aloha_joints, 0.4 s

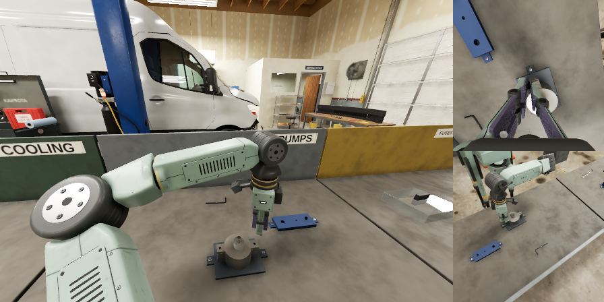R joints -40 116 67 116 57 97 -150, 562 -170 103, 0 -1 -100, -92 40 -1, 8. Torso joints 576. Base. Camera 248 -16 465, 92 -16 -35, -17 -98 0
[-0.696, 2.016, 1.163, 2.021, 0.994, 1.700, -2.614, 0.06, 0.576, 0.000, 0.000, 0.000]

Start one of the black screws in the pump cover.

[-0.782, 2.025, 1.164, 2.089, 0.972, 1.661, -2.775, 0.00, 0.574, 0.000, 0.000, 0.000]
